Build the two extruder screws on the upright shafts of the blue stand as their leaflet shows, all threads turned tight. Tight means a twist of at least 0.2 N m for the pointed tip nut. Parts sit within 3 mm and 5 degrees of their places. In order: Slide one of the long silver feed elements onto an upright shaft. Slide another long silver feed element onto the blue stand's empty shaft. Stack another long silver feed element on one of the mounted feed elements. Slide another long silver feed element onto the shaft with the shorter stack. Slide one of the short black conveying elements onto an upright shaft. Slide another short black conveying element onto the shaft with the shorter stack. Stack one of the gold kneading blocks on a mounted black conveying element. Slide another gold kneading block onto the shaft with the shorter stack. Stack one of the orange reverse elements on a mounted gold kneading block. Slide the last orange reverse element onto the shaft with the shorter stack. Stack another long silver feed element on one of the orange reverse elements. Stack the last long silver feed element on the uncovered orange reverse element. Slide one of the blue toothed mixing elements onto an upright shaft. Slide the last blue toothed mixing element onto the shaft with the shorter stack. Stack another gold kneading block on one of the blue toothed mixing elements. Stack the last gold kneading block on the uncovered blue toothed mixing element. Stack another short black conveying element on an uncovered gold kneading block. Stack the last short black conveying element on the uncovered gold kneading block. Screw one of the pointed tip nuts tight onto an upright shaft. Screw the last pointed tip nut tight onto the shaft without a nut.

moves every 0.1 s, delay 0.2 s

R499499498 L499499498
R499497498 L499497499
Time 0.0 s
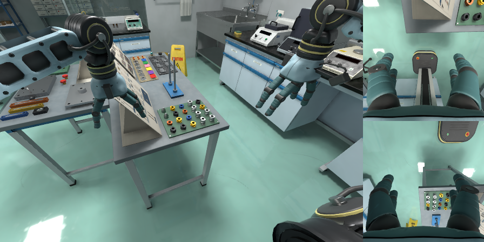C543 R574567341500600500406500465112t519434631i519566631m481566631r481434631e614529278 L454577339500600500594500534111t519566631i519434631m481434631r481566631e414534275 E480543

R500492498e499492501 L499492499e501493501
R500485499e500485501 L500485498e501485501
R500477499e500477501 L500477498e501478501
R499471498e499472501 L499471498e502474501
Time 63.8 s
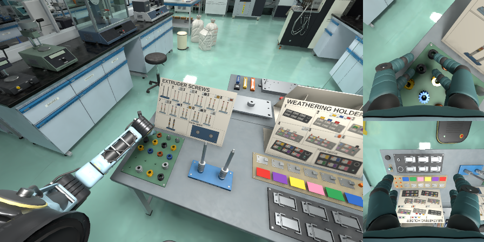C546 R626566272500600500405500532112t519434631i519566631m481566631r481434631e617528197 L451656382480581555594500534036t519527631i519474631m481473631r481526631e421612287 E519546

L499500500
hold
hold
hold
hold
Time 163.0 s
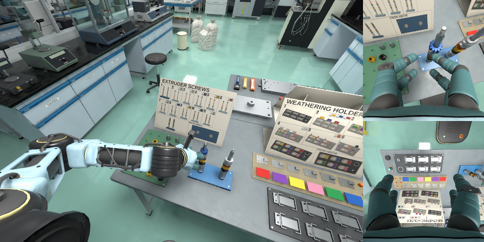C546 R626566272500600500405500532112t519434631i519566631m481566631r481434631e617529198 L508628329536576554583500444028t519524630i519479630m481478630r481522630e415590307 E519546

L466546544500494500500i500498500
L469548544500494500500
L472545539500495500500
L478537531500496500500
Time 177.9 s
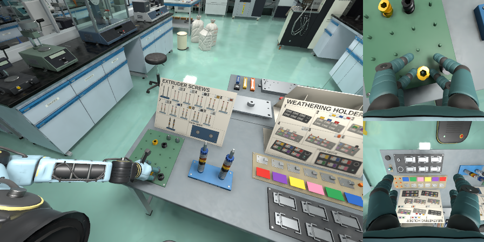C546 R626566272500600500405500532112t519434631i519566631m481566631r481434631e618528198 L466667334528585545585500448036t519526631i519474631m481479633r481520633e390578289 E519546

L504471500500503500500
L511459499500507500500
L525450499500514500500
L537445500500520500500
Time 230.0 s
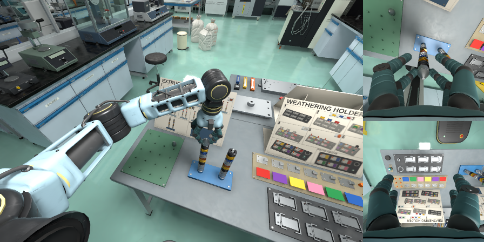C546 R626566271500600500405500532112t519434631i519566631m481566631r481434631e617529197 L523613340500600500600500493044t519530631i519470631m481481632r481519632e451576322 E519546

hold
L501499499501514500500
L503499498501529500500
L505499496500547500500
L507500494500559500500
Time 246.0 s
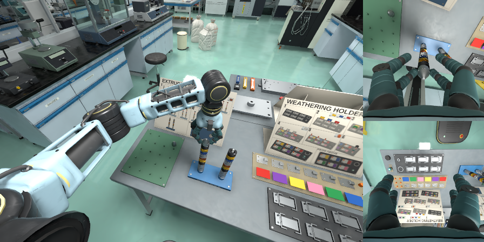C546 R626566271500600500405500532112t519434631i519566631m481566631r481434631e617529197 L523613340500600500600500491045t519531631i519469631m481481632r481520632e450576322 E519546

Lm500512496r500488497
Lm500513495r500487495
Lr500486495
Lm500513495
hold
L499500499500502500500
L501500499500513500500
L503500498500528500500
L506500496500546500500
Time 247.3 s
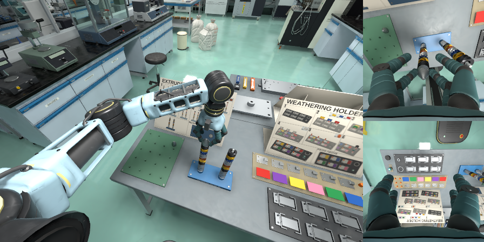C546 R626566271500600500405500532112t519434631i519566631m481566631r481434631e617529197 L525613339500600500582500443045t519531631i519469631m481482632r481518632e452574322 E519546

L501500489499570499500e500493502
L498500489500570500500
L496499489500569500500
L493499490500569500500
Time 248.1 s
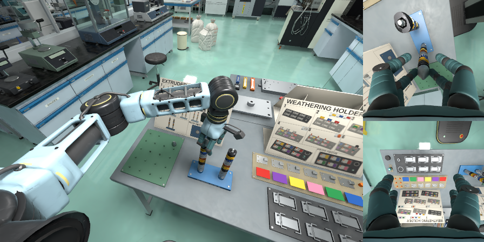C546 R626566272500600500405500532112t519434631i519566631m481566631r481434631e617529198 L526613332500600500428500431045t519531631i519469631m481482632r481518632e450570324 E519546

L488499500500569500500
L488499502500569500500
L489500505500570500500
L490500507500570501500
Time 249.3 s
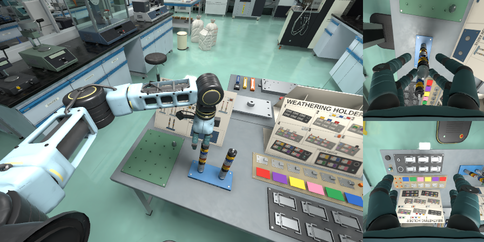C546 R626566272500600500405500532112t519434631i519566631m481566631r481434631e617529198 L518614337499600500532500595045t519531631i519469631m481482632r481518632e443564325 E519546

L505500504501550499500
L503499502501532500500e506494501
hold
hold
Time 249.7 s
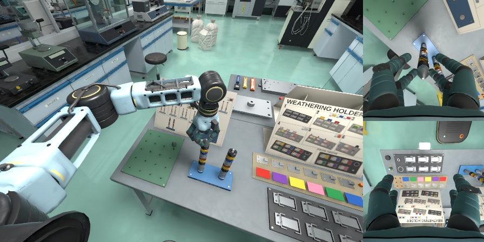C546 R626566271500600500405500532112t519434631i519566631m481566631r481434631e617529197 L521614339500600499589500545045t519531631i519469631m481482632r481518632e446564325 E519546

hold
hold
L498500499500498499500m500502500r500499500
L497500499500494499500m500499500r500499500
L496500498500483500500t500502500i500498500m500498500r500502500
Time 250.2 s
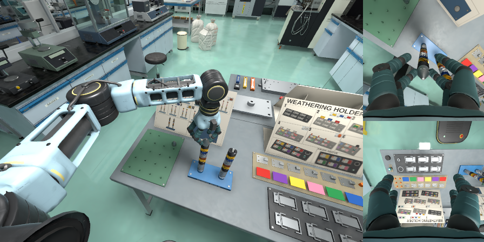C546 R626565271500600500405500532112t519434631i519566631m481566631r481434631e617528198 L521613339499600500594501533045t519531631i519469631m481482632r481518632e446561325 E519546

L494500497500470500500t500504500i500496500m500496499r500503499
L493499495500454500500t500501500i500499500
L492499492500441500500t500498500i500502500m500498500
L493500490500434500500m500494500r500506500
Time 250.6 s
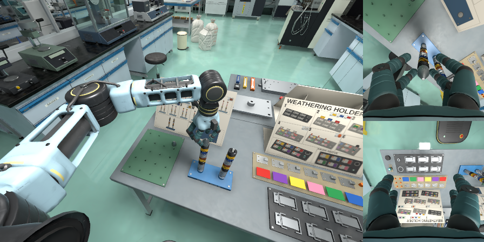C546 R626565271500600500405500532112t519434631i519566631m481566631r481434631e617528197 L520613339500600500586500551048t519532631i519467631m481479632r481520632e445562325 E519546

L494500489500431500500m500492500r500510500
L497500489499430500500e498503499
L499500488499430500500r500505500e500503499
L502500489499431500500e505501500
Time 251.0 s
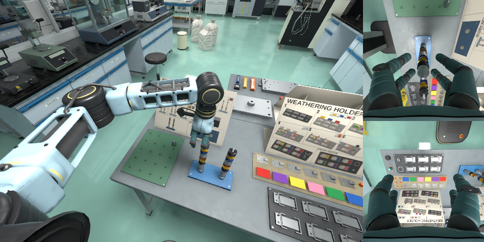C546 R626565271500600500405500532112t519434631i519566631m481566631r481434631e617528197 L518613336500600501525499597045t519531631i519469631m481473631r481526632e443564325 E519546

L504500490500431500500
L506499491500431500500
L508499493500430500500
L509499495499430500500
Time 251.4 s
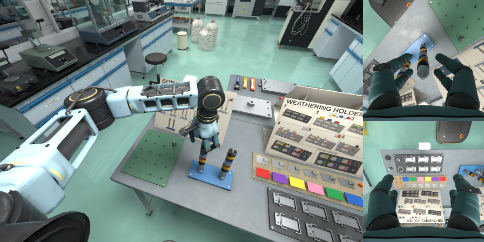C546 R626566271500600500405500532112t519434631i519566631m481566631r481434631e617529197 L519614332500600500441500580045t519531631i519469631m481469631r481531632e443566324 E519546

L509500497500430499500
L509500500500431499500
L509500502500431499500e511503499
L508499504500430500500e511502499
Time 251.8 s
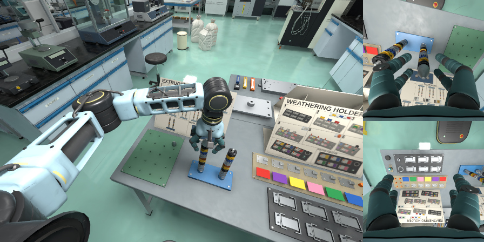C546 R626566271500600500405500532112t519434631i519566631m481566631r481434631e617529197 L523613331500600500400500504045t519531631i519469631m481469631r481531632e447568324 E519546

L507499506500430500500e510501499
L505499508500431500500
L503500509501431499500
L500500510501431500500
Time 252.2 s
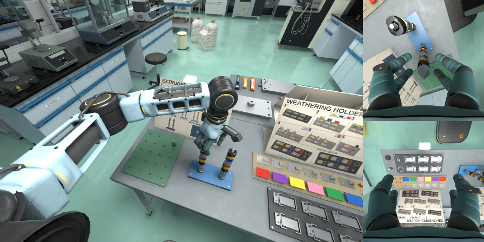C546 R626566271500600500405500532112t519434631i519566631m481566631r481434631e617529197 L526614332499600500434499425045t519531631i519469631m481469631r481531632e451569324 E519546

L498500510501430500500
L496499510500430500500
L494499509500431499500e499505499
L492500507501431500500e496505499
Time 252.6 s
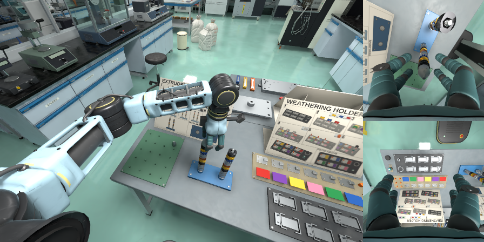C546 R626566271500600500405500532112t519434631i519566631m481566631r481434631e617529197 L527614336499600500516500401045t519531631i519469631m481469631r481531632e453572323 E519546

L491500506501433500500e496505499
L491500504500442500500
L492499502500455500500
L494500501500473500500
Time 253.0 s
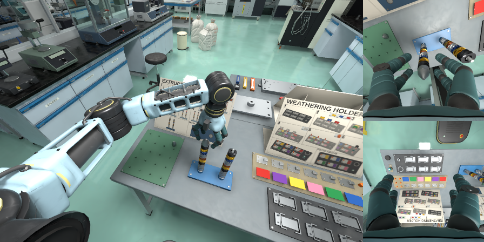C546 R626566271500600500405500532112t519434631i519566631m481566631r481434631e617529197 L525614339500600500586500449045t519531631i519469631m481469631r481531632e452574322 E519546

hold
hold
L499499499
hold
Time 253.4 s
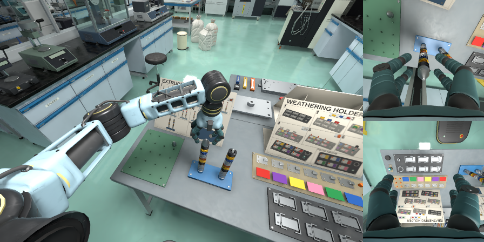C546 R626566271500600500405500532112t519434631i519566631m481566631r481434631e617529197 L523614340500600500599500488045t519531631i519469631m481469631r481531632e451576322 E519546

Lt500494500i500506500m500506500r500493500
L499499499500501500500t500488500i500512500m500512500r500487500
L499499499501502500500t500488500i500512500m500513500r500487500
L499500499501502500500t500488500i500512500m500513500r500486499
L499500499500503500500t500495500m500506500r500496499
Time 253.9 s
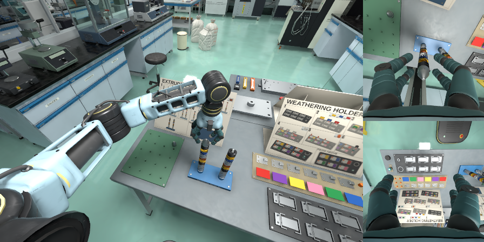C546 R626566271500600500405500532112t519434631i519566631m481566631r481434631e617529197 L523614340500600500599500488034t519525631i519474631m481474631r481525632e451576322 E519546

L499500499500503500500t500495500i500505500m500500499r500499499
L499500499500503500500t500498500i500503499m500507498r500493498
L499500499500503500500t500491496i500513494m500519493r500481493
Lt500484492i500524487m500531486r500469486
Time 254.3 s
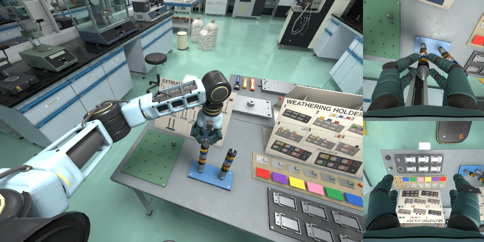C546 R626566271500600500405500532112t519434631i519566631m481566631r481434631e617529197 L524614340500600500599500485013t519514631i519485631m481480632r481520632e451576322 E519546

L498499499500503500500t500481489i500530481m500538478r500462478
L499499499500505500500t500488493i500519488m500534481r500465481
L501499498500515500500t500495497i500510495m500526488r500474488
L503499497500529500500t500502501i500500499m500516494r500483494
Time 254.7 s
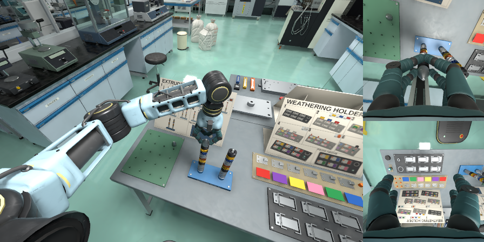C546 R626566271500600500405500532112t519434631i519566631m481566631r481434631e617529197 L524614340500600500598500482000t519506627i519496627m481482632r481518632e451575322 E519546

L505499495500546500500t500507503i500491503m500507498r500492498
L506499493500559499500e504492502
L505500491500567499500t500501500i500499500m500513495r500486495e502492502
L504500490500569499500t500489494i500516492m500526487r500473487e502492502
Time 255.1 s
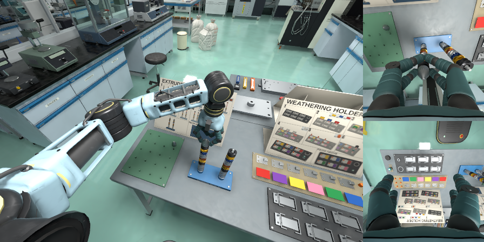C546 R626566271500600500405500532112t519434631i519566631m481566631r481434631e617529197 L525614339499600500587500451000t519509629i519494627m481482632r481519632e452574322 E519546

L502500489500570500500t500481489i500527483m500537478r500462478e502492502
L500501489500570500500i500523485
L497501489500570500500t500492496i500512493m500529485r500470485
L495501489500569500500t500499500i500503498m500520491r500479491
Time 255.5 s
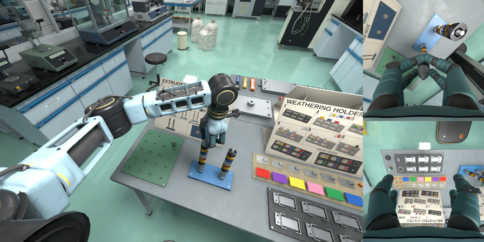C546 R626566271500600500405500532112t519434631i519566631m481566631r481434631e617529197 L527614336500600500519500402000t519507627i519496626m481483631r481518631e453571323 E519546

L492501491500569500500t500505502i500494502m500511496r500488496
L491502492499569500500t500508503i500490504m500506498r500493498
L489502494499570500500m500507498e491493502
L488502496499570500500t500495498i500507497m500520492r500480492
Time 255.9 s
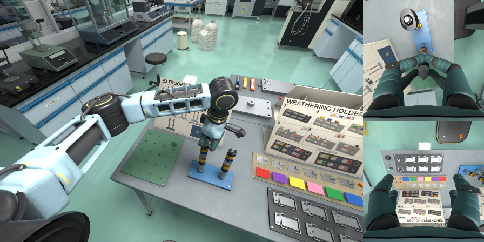C546 R626566272500600500405500532112t519434631i519566631m481566631r481434631e617529198 L526614332500600501436501423000t519509628i519495626m481482631r481518632e451570324 E519546

L488502498500570500500t500484492i500522487m500532483r500467483
L488502500500570500500t500480490i500527483m500537479r500462478
L488501503500570500500t500487493i500519487m500537479
L489501505500570501500t500493497i500511494m500530486r500470485
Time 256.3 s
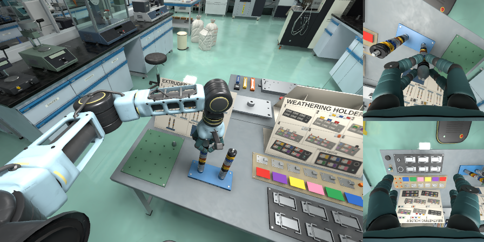C546 R626566272500600500405500532112t519434631i519566631m481566631r481434631e617529198 L523615331500600500400500500000t519508627i519496626m481482631r481518631e446568324 E519546

L490501507500570501500t500499500i500502499m500521492r500479491
L492501509500570501500t500506502i500493503m500511496r500488496e496493501
L494501510500570501500t500508503i500489504m500507498r500493498e498492501
L497501510500570500500e501493501
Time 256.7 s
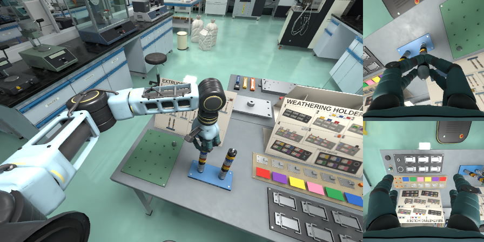C546 R626566272500600500405500532112t519434631i519566631m481566631r481434631e617529198 L519615332500600500437500578000t519507627i519496625m481482631r481518631e443567324 E519546

L499501511500570500500t500495498i500507497m500521492r500479492
L502500510500570500500t500484492i500523487m500533483r500467483
L504500509501570500500t500480490i500528483m500538478r500463478
L506500507501567500500t500487493i500519488
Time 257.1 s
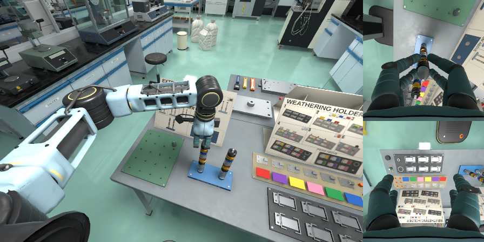C546 R626566272500600500405500532112t519434631i519566631m481566631r481434631e617529197 L518615336500600499521501598008t519513629i519489628m481481631r481518631e443565325 E519546

L505499505501555500500t500493497i500510494m500531485r500471485
L504499503500541499500t500499500i500502499m500522491r500479491
L502500501500523499500t500506502i500492503m500512496r500489496
Lt500508503i500489504m500508498r500493498
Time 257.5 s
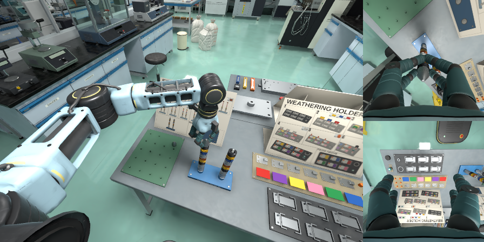C546 R626566271500600500405500532112t519434631i519566631m481566631r481434631e617529197 L520615339499600500586501552000t519507627i519497625m481482631r481517631e445564325 E519546

L499500500501503500500r500493498
Lt500495498i500507497m500521492r500480492
Lt500484492i500522488m500533483r500468483
Lt500481490i500527484m500539478r500462478
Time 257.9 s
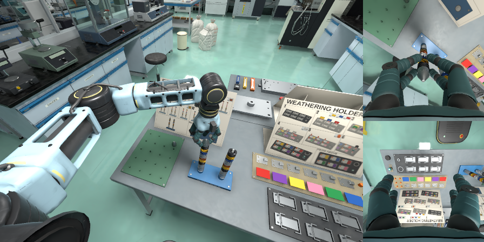C546 R626566272500600500405500532112t519434631i519566631m481566631r481434631e617529197 L521615340500600500594500533010t519514630i519488628m481481632r481518632e446564325 E519546

Lt500487493i500519488r500463478
L498499499500499500500t500492496i500513492m500533482r500468483
L498499499500497500500t500508502i500494502m500514493r500487494
L498499499500496499500t500525505i500473506m500492499r500509499e498498500
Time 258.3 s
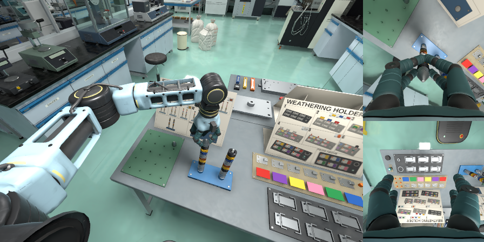C546 R626566271500600500405500532112t519434631i519566631m481566631r481434631e617529197 L521615340499600500594500533000t519507626i519497624m481481632r481517631e446564325 E519546

L498499499500495499500t500528505i500467507m500486500r500516500e498498500
L496499498500488500500t500520502i500474504m500484500r500518500
L495500497500476500500t500508500i500487501m500490500r500511500
L493499495500460500500t500501500i500496500m500496500r500504500
